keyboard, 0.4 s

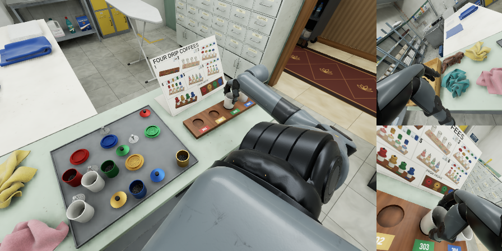R 220 574 663, 0 100 -1, -31 0 95, 50, tips 17 12 124, 26 78 125, 6 77 124, -13 42 57. L -586 295 -209, 1 100 0, 89 0 -46, 96, tips 17 13 122, 29 -106 123, 6 -107 125, -18 -107 121. Base. Head -52 50. Camera 659, 0 77 64, 100 0 0

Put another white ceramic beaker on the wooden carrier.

R> f13 x14 thumb -1 1 -1 middle 0 1 0 ring 0 2 -1
